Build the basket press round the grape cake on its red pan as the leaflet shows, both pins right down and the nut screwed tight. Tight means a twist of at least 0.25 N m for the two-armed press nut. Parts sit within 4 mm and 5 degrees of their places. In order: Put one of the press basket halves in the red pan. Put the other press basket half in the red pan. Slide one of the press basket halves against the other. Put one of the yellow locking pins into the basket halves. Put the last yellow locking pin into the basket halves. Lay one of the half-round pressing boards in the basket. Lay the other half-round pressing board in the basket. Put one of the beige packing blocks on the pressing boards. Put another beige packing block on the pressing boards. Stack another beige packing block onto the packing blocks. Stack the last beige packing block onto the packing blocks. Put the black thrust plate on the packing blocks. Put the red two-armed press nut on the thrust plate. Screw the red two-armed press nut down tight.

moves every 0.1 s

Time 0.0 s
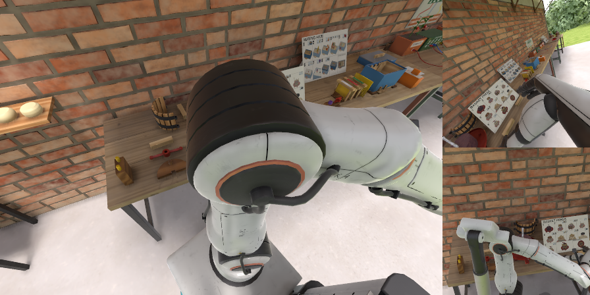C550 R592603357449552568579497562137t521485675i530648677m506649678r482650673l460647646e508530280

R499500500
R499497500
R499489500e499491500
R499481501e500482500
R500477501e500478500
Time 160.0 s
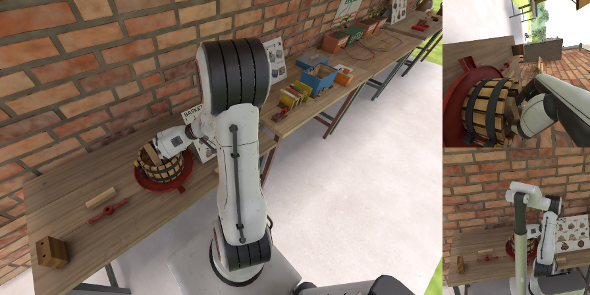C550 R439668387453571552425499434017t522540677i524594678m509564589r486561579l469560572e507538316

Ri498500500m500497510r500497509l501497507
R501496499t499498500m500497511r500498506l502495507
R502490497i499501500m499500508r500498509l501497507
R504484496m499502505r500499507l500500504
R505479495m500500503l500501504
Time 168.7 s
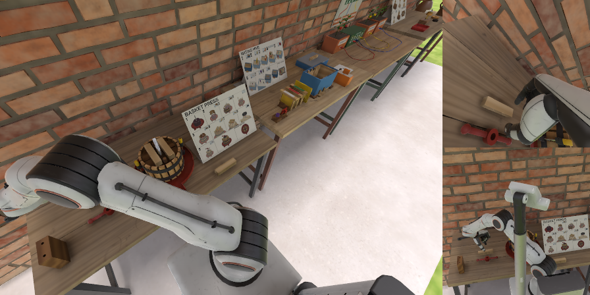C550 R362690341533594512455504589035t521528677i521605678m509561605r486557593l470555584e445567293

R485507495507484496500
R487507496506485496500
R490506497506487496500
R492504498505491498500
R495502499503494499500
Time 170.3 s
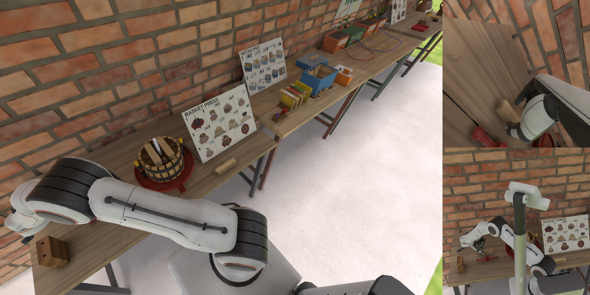C550 R355703341535588530435500576029t521532676i521602678m509561605r486557593l470555584e437578290

R503513501t500503500i500496500m500500501r500500501l500500501
R503511501t500503500i500496500r500500501l500500501
R502505501t499501501i499498501
Rt499503500i499496500m500501501
Rt500504500i500495500
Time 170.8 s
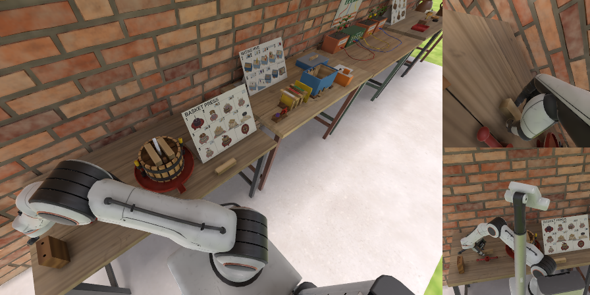C550 R355708342535589530435500576019t521538676i521595678m509561606r486557594l470555585e436581290

Rt500504500i500494500
Rt500504500i500495500
Rt500504500i500494500
Rt500504500i500498500
Rt500507498i501491497m500500499r500500499l501500499
Rt501518495i503480494m500500495r500500496l501500496
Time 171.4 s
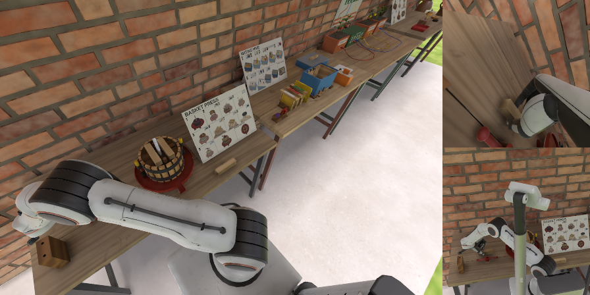C550 R355708342535589530435500576013t521542677i522590679m509562606r486557594l470555585e436581290

Rt503528490i505471489
Rt503529490m500500495r500500496l501501496
R501497500t503530490i505471489m500500495r500500496l501501496
R501492500r500500496
R501487500m500500496r500501496l500501497
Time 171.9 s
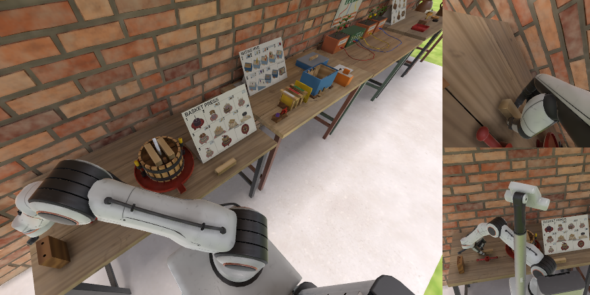C550 R356707342535589530435500576011t522543676i522588678m509562598r486557587l470556578e436580290

R501482500t503529490m500500496r499501496l500501497
R501479500
R502482500m500500496r499501496l500501497
R501486500m500500496r500501496l500501497
R501493500
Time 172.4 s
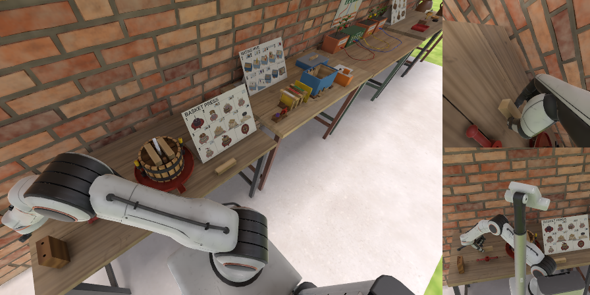C550 R356699342535589530434500576011t522543676i522588678m510563592r486558582l469558574e439575290

Rm500501497r500502498l500501498
hold
hold
R505491503
R510482508
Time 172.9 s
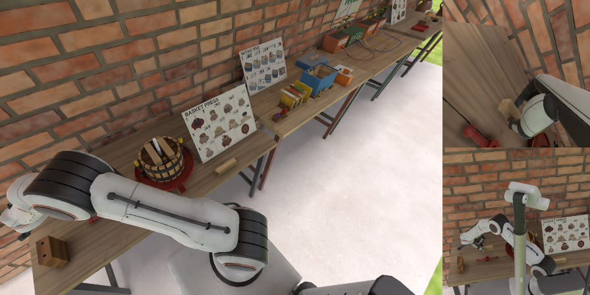C550 R357696343535589531434500576011t522543676i522588678m510564589r486560580l469559572e440574290

R515472514500501501500
R520466518500501500500
R524461521
R527459523
R528459524501500499500
